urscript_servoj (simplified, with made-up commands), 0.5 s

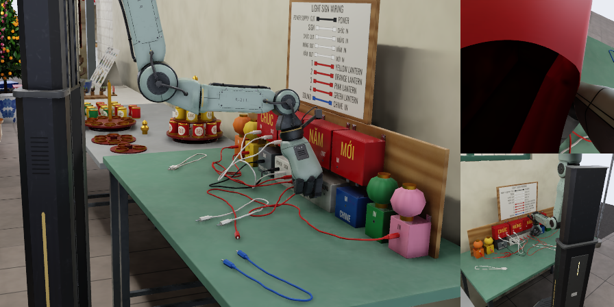R joints -9 4 82 -11 -74 86, 554 66 38, 6 45 -89, 33 -85 -41, 0, tips 21 44 128, 25 66 131, 8 54 76, -13 52 68. Torso joints 834. Base. Camera 314 -1598 546, 1 97 -23, 100 -1 2
servoj([-0.1554, 0.0778, 1.4326, -0.1985, -1.2888, 1.5054])
rq_move(255)
set_thumb([0.021, 0.044, 0.128])
set_index([0.025, 0.066, 0.131])
set_middle([0.008, 0.054, 0.076])
set_ring([-0.013, 0.052, 0.068])
set_torso([0.834])
set_base([0.000, 0.000, 0.0000])

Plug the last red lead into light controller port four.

servoj([-0.1604, 0.1043, 1.4092, -0.1995, -1.2874, 1.5101])
set_thumb([0.026, 0.065, 0.117])
set_index([0.030, 0.046, 0.117])
set_middle([0.009, 0.054, 0.076])
set_ring([-0.014, 0.052, 0.068])
set_base([0.000, 0.000, -0.0004])
